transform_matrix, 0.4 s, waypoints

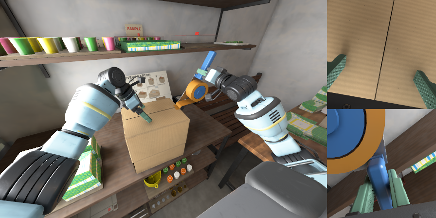R 582 -439 453, 100 -4 1, 3 90 44, 23. L 587 -137 296, -1 -51 -86, -100 3 -1, 109. Base. Head -25 34. Camera 165 -37 607, 75 -35 -56, -42 -91 0
right matrix: 0.031 0.030 0.999 0.582 0.435 0.900 -0.041 -0.439 -0.900 0.436 0.015 0.453; gripper: 0.023
left matrix: -0.030 -1.000 -0.008 0.587 -0.862 0.030 -0.507 -0.137 0.507 -0.008 -0.862 0.296; gripper: 0.109
base: 0.000 0.000 0.000
head: -0.435 0.600

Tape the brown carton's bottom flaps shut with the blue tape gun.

right matrix: 0.028 0.033 0.999 0.584 0.277 0.960 -0.040 -0.408 -0.960 0.278 0.018 0.480; gripper: 0.000
left matrix: -0.027 -1.000 -0.011 0.587 -0.865 0.029 -0.501 -0.137 0.501 -0.004 -0.865 0.289; gripper: 0.110
